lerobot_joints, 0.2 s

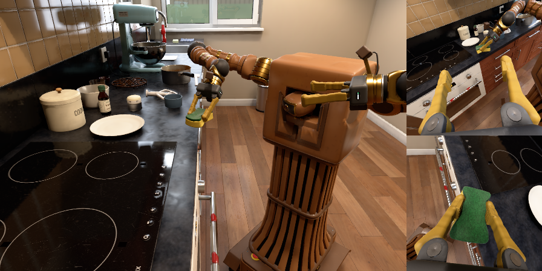R joints 125 70 65 141 55 58 68, 455 -218 994, 76 23 -61, 29 -96 0, 39. L joints 153 69 42 125 -3 -30 114, 398 140 1138, 26 -94 -22, -96 -27 4, 100. Torso joints 301. Camera 1052 420 1350, -62 -64 -45, -71 70 -1
{"right_j1.pos": 124.8, "right_j2.pos": 69.6, "right_j3.pos": 65.4, "right_j4.pos": 141.0, "right_j5.pos": 55.2, "right_j6.pos": 57.8, "right_j7.pos": 67.9, "right_grip.pos": 39, "left_j1.pos": 153.1, "left_j2.pos": 69.4, "left_j3.pos": 42.1, "left_j4.pos": 124.7, "left_j5.pos": -3.4, "left_j6.pos": -30.4, "left_j7.pos": 114.3, "left_grip.pos": 100, "t1.pos": 300.9}

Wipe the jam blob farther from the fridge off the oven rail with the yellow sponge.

{"right_j1.pos": 120.1, "right_j2.pos": 53.6, "right_j3.pos": 69.1, "right_j4.pos": 141.0, "right_j5.pos": 48.9, "right_j6.pos": 65.7, "right_j7.pos": 85.7, "right_grip.pos": 38, "left_j1.pos": 153.1, "left_j2.pos": 69.4, "left_j3.pos": 42.2, "left_j4.pos": 124.6, "left_j5.pos": -3.3, "left_j6.pos": -30.6, "left_j7.pos": 114.3, "left_grip.pos": 100, "t1.pos": 300.1}
